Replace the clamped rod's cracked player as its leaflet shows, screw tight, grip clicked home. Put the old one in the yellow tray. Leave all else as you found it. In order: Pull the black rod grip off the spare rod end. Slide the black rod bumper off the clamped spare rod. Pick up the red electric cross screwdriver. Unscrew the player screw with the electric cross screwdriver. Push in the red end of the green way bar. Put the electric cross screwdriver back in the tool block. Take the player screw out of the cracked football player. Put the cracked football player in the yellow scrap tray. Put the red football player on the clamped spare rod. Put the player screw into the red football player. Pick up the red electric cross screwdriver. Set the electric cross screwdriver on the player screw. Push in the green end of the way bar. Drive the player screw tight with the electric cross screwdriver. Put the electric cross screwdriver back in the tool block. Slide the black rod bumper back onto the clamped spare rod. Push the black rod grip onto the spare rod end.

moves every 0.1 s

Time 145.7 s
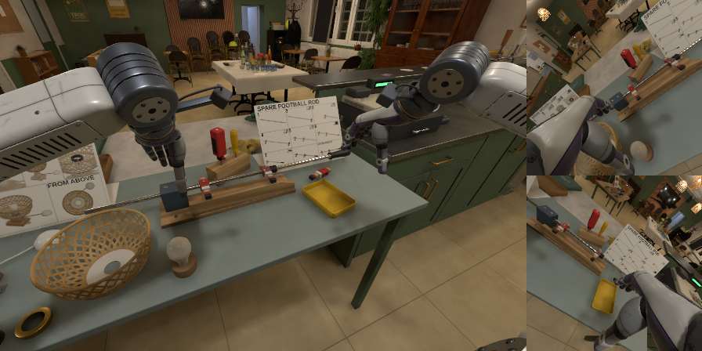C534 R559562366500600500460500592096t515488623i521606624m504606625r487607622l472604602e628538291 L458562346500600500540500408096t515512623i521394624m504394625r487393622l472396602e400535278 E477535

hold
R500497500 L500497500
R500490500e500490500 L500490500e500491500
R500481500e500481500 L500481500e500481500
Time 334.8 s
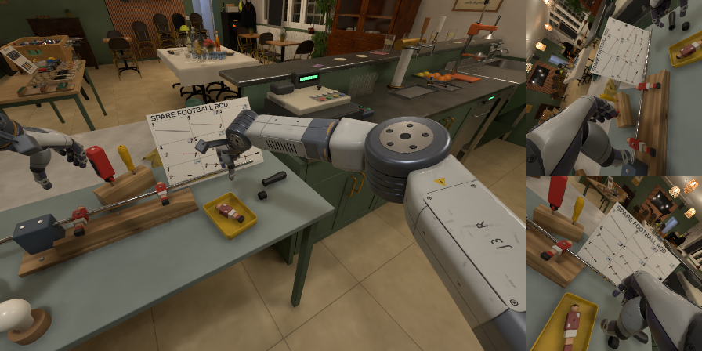C538 R472603392496600507448492585030t515516625i515578626m506543574r490540566l479539560e551543318 L384577353475596506477500403068t516495625i521412625m505412626r488411622l473410609e363556254 E502538

R509500501500502500500 L507500505500502500500 B501499507
R512500501500502500500 L509500507500502500500 B501499508
R514500502500503500500 L511500509500503500500 B500499510
R515501502 L512500510 B500500512
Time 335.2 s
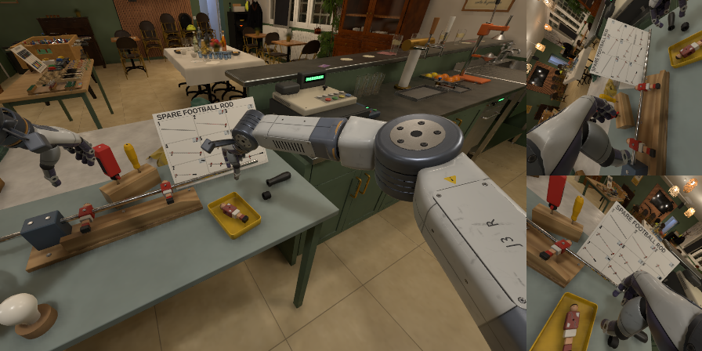C538 R476603392496600507451492587030t515516625i515578626m506543574r490540566l479539560e555542318 L388577356475597507474500404068t516495625i521412625m505412626r488411622l473410609e364557258 E502538

R516500501500503500500 L512499509500503500500 B501500513
R517500502500503500500 L513500511500503499500e504500514 B501499514
R519500503500504500500 L516500513500504500500 B500499515
R522500502500503500500 L519500513500504500500 B500499517
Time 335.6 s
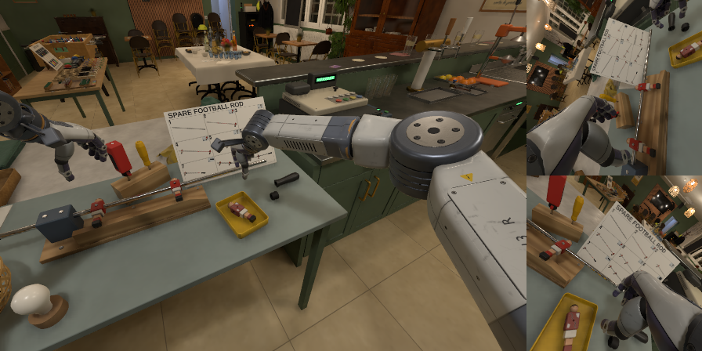C538 R483603393497600507454492589030t515516625i515578626m506543574r490540566l479539560e560541318 L393576361475597508470500405068t516495625i521412625m505412626r488411622l473410609e366557263 E502538

R523499501500504500500 L519500513500504500500 B501499518
R524500501500504500500 L519500514500504500500 B501498519
R525500501499505500500e518493497 L520500516500504500500 B501498520
R528501500499505500500e518492497 L523500516500504500500 B501499520
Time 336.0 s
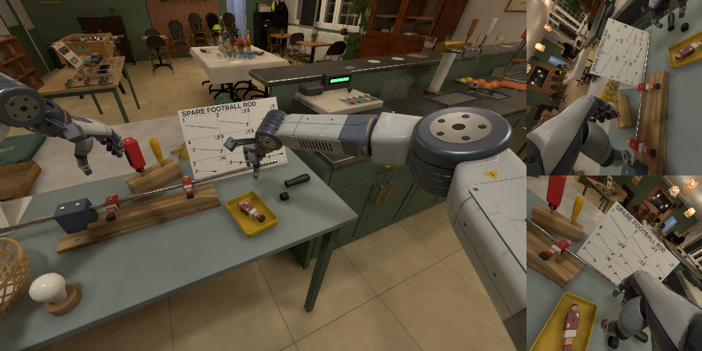C538 R493603394497600507459493591030t515516625i515578626m506543574r490540566l479539560e567539317 L401576366476597509465500407068t516495625i521412625m505412626r488411622l473410609e369558271 E502538

R529500500500505500500 L524500515500504500500 B501499521
R529500500500505500500 L525501515500505500500 B500499522
R529500499500505500500 L526500515500506500500 B500499524
R531499499500505500500 L527500516500506500500 B501499524
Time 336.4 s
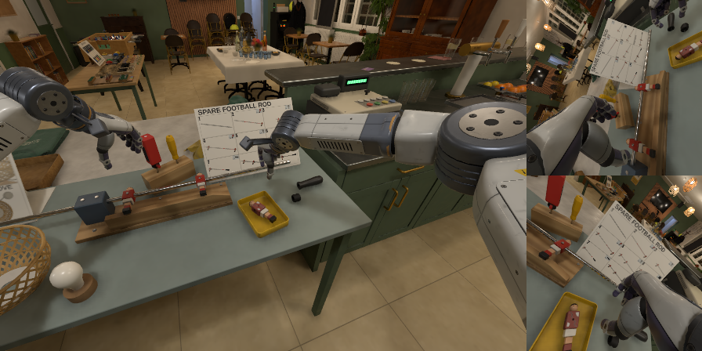C538 R502603394497600507465493593030t515516625i515578626m506543574r490540566l479539560e574537316 L409576372476597510459500409068t516495625i521412625m505412626r488411622l473410609e373560278 E502538

R531500498500505500500 L528500516500505500500 B501498525
R532500498500505499500e521493493 L529501517500505500500 B500498525
R533500497500506500500e521493492 L530499515500506500500 B500498526
R533499496500506500500e522493491 L530499514501506500500 B501498526
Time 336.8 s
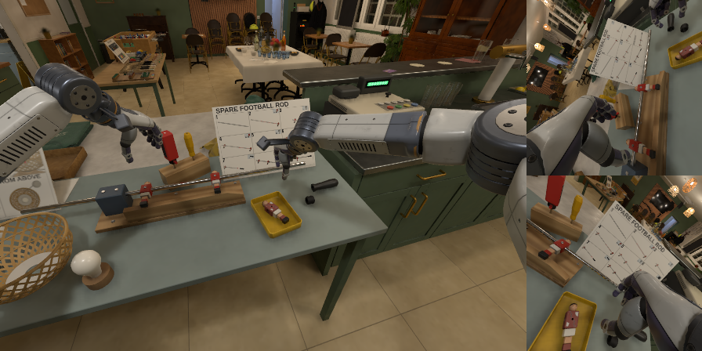C538 R516603393498600507472492596030t515516625i515578626m506543574r490540566l479539560e584534313 L421576379477597512452500412068t516495625i521412625m505412626r488411622l473410609e379560288 E502538

R533500495500506500500e523496491 L530500514501506500500 B501498526
R534500496499505500500e523496490 L532501515500506500500 B501498526
R534501495499506500500e523497489 L532501514500506500500 B500499526
R533500494500506500500e522497489 L532500513500505500500 B500499526
